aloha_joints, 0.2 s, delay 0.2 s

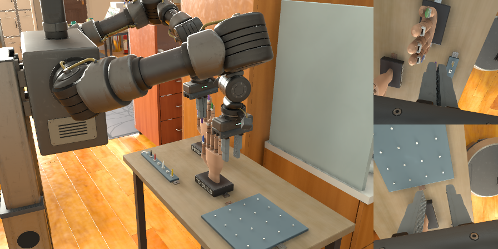R joints 116 37 -120 119 -68 11 71, 465 -270 254, 0 0 -100, -99 -13 0, 30. L joints 114 -4 -108 94 -70 18 106, 490 -21 290, 7 2 -100, -99 -13 -8, 2. Torso joints 789. Base. Camera -26 -1089 749, 36 85 -39, 92 -40 -1
[1.983, -0.078, -1.880, 1.636, -1.229, 0.316, 1.843, 0.02, 2.022, 0.653, -2.102, 2.084, -1.186, 0.191, 1.240, 0.27, 0.789, 0.000, 0.000, 0.000]

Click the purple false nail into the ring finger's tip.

[2.048, -0.192, -1.905, 1.404, -1.240, 0.434, 1.734, 0.05, 2.018, 0.650, -2.103, 2.082, -1.184, 0.189, 1.240, 0.27, 0.790, 0.000, 0.000, 0.000]
